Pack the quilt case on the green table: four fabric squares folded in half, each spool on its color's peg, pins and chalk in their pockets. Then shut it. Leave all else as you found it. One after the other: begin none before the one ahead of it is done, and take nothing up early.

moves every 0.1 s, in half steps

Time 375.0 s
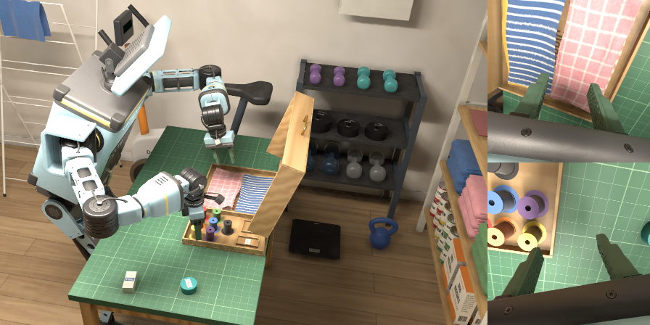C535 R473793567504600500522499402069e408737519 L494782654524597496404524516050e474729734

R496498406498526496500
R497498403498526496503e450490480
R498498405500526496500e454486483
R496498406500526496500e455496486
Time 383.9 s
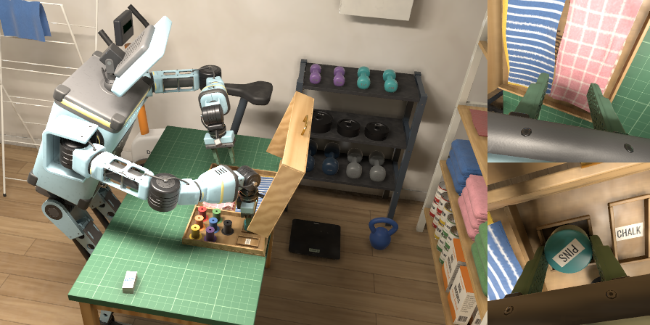C535 R521811599510599498484500401053e447747562 L494782654524597496404524516050e474729734

hold
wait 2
R500504500501500502513
hold
R500502500500500500500
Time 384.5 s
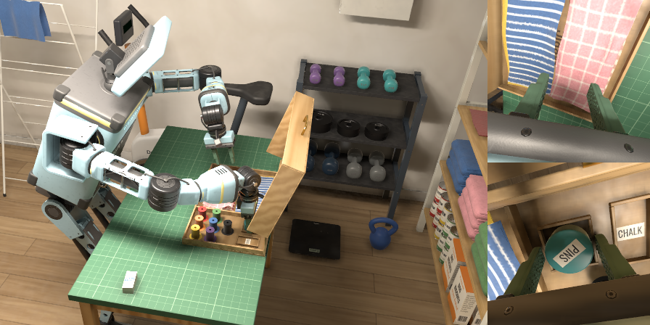C535 R521812599510599498484500401066e448748563 L494782655524597496404524516050e474729734

hold
R499492498
R499476498
R498464501e500476491
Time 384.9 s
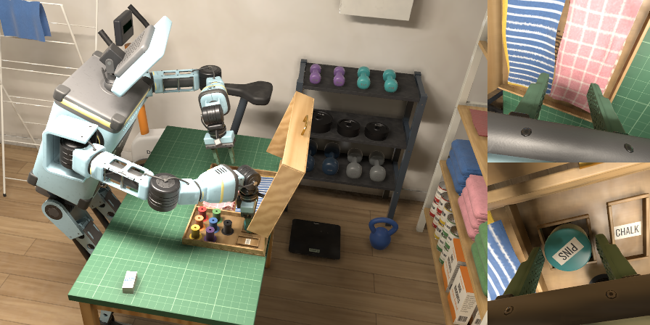C535 R521810598510599498484500401066e447747562 L494782654524597496404524516050e474729734

R496460502
R496470500
R497486499
R500498500
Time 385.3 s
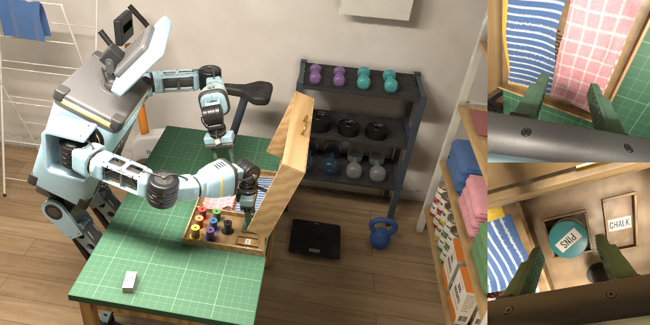C535 R520803599510599498484500401066e447743560 L494782654524597496404524516050e474729734

hold
hold
R476482496499498498500
R453466494498494496500
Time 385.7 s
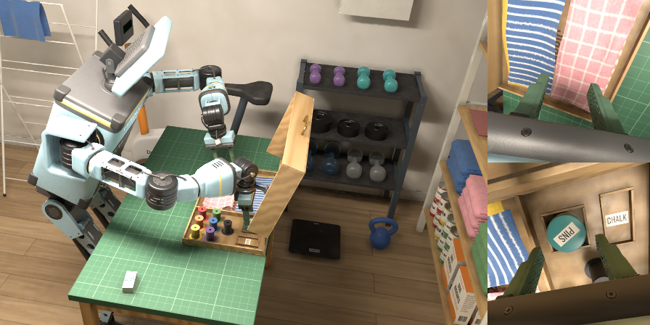C535 R516801598511599498485499401066e446742558 L494782655524597496404524516050e474729734

R445458491500494496500
R444462490500492496500
R443476474500484496500
R442488459500474496497e448488430
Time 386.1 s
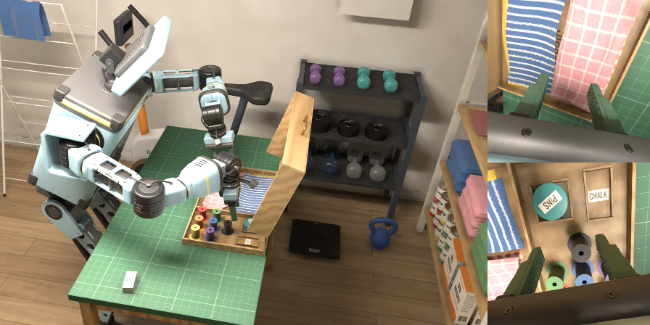C535 R504794594515599499495499400065e439739545 L494782655524597496404524516050e474729734

R442494450500470496500
R443494452502472495500
R441498453503472496500
R443496452500470496500
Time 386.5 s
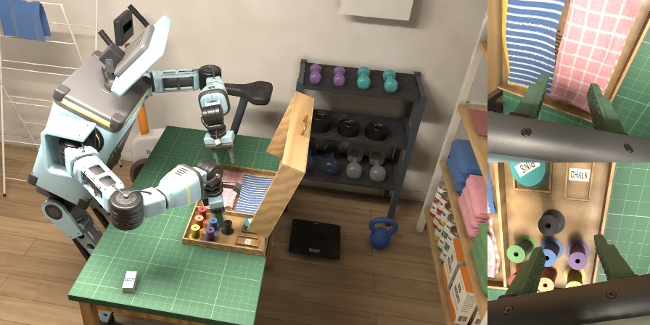C535 R491793583519598504518500402063e425738530 L494782654524597496404524516050e474729734

R443496452500470496500
R441494453502472495500
R441494451502472495500
R442496450500472496500
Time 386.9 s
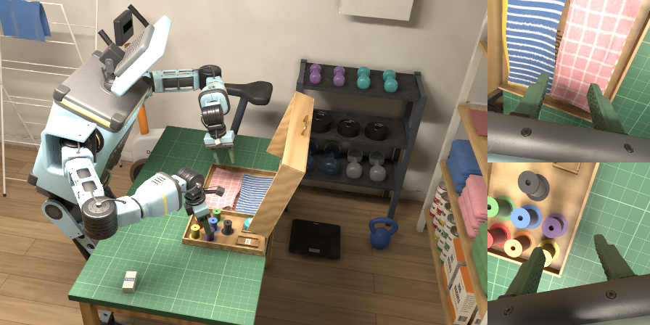C535 R478792572522597509539500408063e409738519 L494782654524597496404524516050e474729734

R442500450503468496500
R443504452505466496497
R442506450505466496500
R441504448505466497500
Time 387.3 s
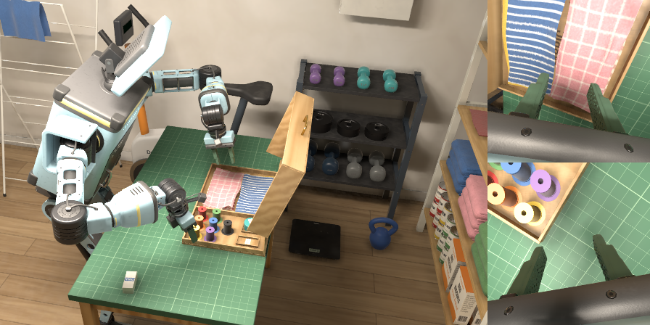C535 R466793561521596518561501421060e390737512 L494782654524597496404524516050e474729734

R440504449505464497500
R441504451505464496500
R441506451505464496500
R441506448505464496500
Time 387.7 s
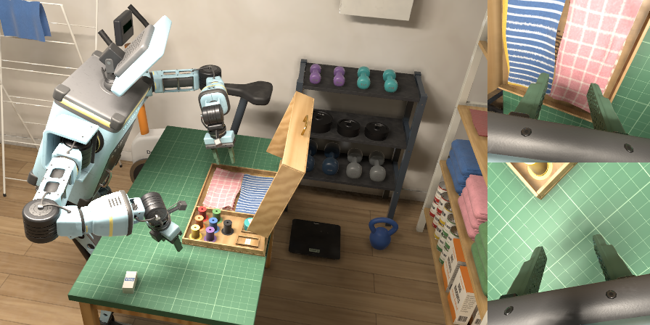C535 R452794551518594528580502440060e371734510 L494782654524597496404524516050e474729734

R441506448504466498500
R439506447504466498500
R439506447505464496500
R440504449505464496500e450494507
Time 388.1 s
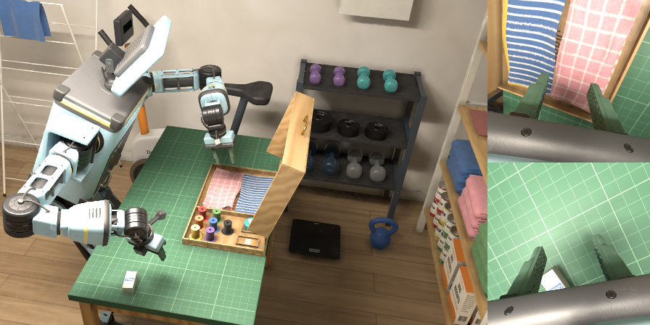C535 R440795541513593534592502460060e357731511 L494782654524597496404524516050e474729734

R440504449505464497500
R440506449505464497497
R439506447505464496500
R443506452503466496500
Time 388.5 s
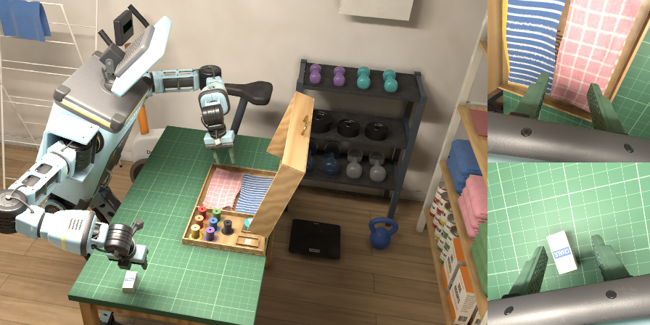C535 R425796528504591542599500490057e348730513 L494782654524597496404524516050e474729734

R461516466502478499500
R481526480500490500500
R492528488500494500500
R494526492
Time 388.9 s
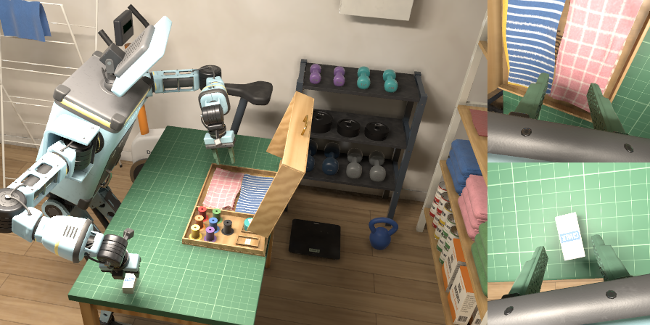C535 R421801524501590543600500498057e347729514 L494782654524597496404524516050e474729734

R496516495498498501500
R499506498
hold
hold
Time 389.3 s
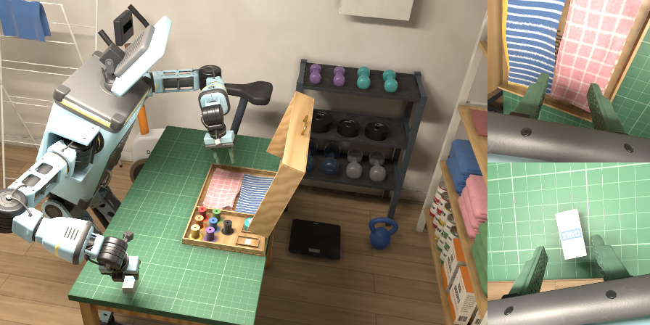C535 R420803523500591542600500499057e347729514 L494782654524597496404524516050e474729734

R502510504500500500497
R504522507
R504526509
R504526509500500500497
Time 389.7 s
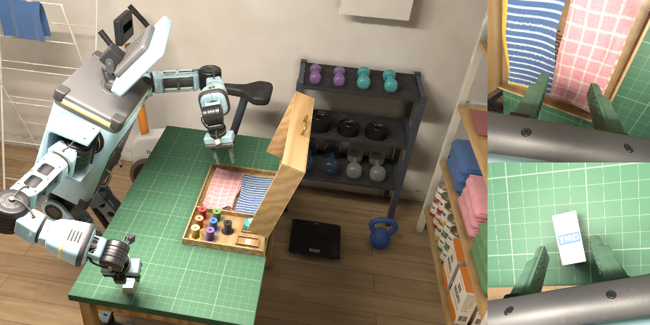C535 R421807525500591542600500499051e349730513 L494782654524597496404524516050e474729734

R503524505
R501522502500502500497
R500522500
R500522500
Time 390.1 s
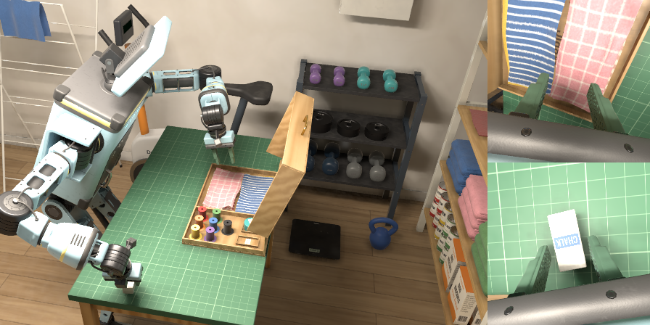C535 R421812525500591542600500499048e351731513 L494782654524597496404524516050e474729734

R500514500
hold
hold
R500498500500500500497
R500500500500500500496
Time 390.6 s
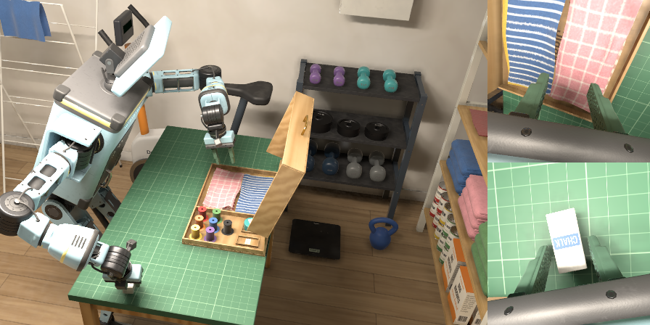C535 R421814525500591542600500499048e351731513 L494782654524597496404524516050e474729734

R500500500
R500500500500500500497
hold
R500500500500500500497
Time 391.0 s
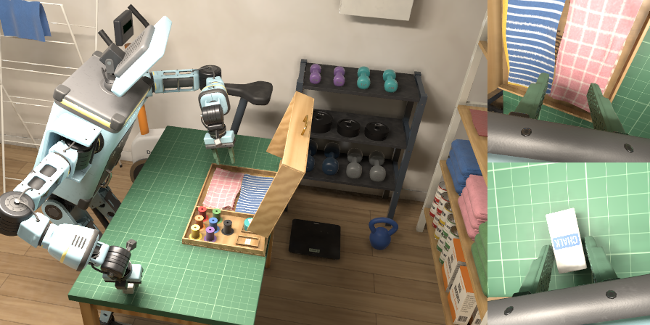C535 R421814525500591542600500499038e351731513 L494782654524597496404524516050e474729734

hold
R500500500500500500497
hold
R500500500500500500497
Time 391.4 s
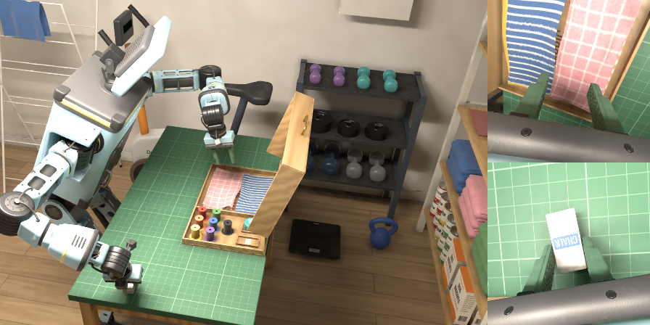C535 R421814525500591542600500499034e351731513 L494782654524597496404524516050e474729734

hold
hold
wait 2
R500484500
R498468501
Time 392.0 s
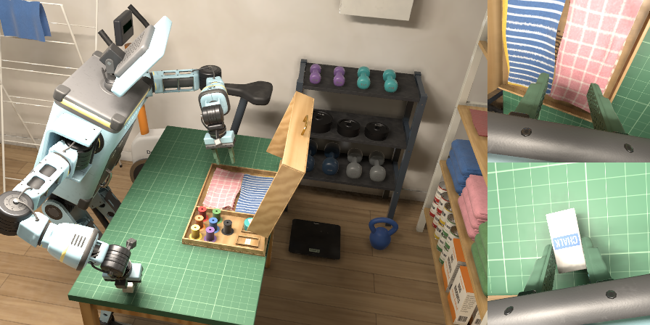C535 R421811525500591542600500499034e351731513 L494782654524597496404524516050e474729734

R498462501e484502503
R502460504
R521456516502512499500
R538450533502526499500
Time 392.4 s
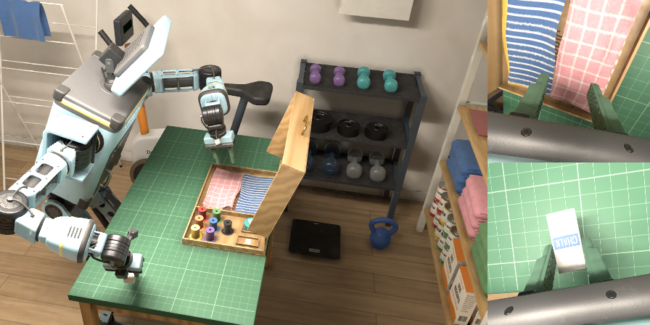C535 R423803527502591542600500495034e348730513 L494782654524597496404524516050e474729734

R548446539500530500500
R549450541500532500500
R548468543502532499500
R545488543502532499500
